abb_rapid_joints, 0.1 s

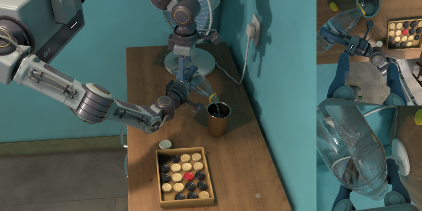R joints 63 -2 55 49 -43 -16 1, 444 156 140, 25 97 1, -3 2 -100, 60. L joints 134 -12 34 75 30 -56 8, 445 30 270, 0 0 -100, 4 -100 0, 72. Torso joints 614. Base. Camera 648 -805 896, -24 70 -67, 95 31 -2
T_ROB_R: MoveAbsJ [63.3,-1.8,54.8,49.1,-43.1,-16.2,1.4], vmax, fine, tool0;
T_ROB_R: g_MoveTo 60.2;
T_ROB_L: MoveAbsJ [133.8,-11.7,33.7,75.4,30.5,-55.6,8.4], vmax, fine, tool0;
T_ROB_L: g_MoveTo 71.9;
Set_torso [613.8];
Set_base [0.0,0.0,0.0];

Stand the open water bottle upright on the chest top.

T_ROB_R: MoveAbsJ [64.2,-3.3,50.0,47.4,-42.2,-13.9,-5.4], vmax, fine, tool0;
T_ROB_R: g_MoveTo 55.4;
Set_base [-0.1,0.0,0.0];
